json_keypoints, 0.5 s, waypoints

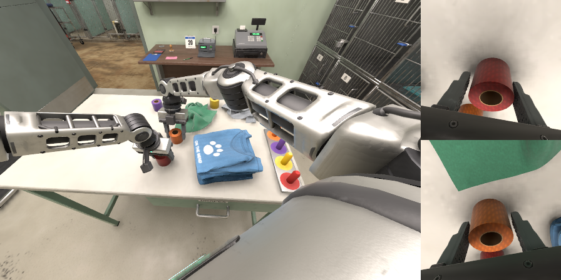R 555 -107 869, -20 15 -97, -58 -82 0, 60. L 474 -25 869, 20 -14 -97, 57 82 0, 61. Base. Head -29 49. Camera 109 -37 1325, 58 -32 -75, -48 -88 0
{"right": {"points": [579.5, -124.7, 985.7, 578.3, -74.6, 869.6, 532.4, -139.8, 869.3]}, "left": {"points": [450.4, -8.2, 985.2, 497.7, 8.0, 868.9, 451.3, -58.1, 868.9]}, "base": [0.0, 0.0, 0.000], "head": [-0.498, 0.850]}

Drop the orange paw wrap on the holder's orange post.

{"right": {"points": [579.5, -124.7, 985.9, 575.9, -77.8, 869.8, 534.5, -136.6, 869.6]}, "left": {"points": [450.5, -8.1, 985.5, 495.6, 4.9, 869.2, 453.7, -54.8, 869.2]}, "base": [-0.6, 0.0, 0.000], "head": [-0.496, 0.850]}
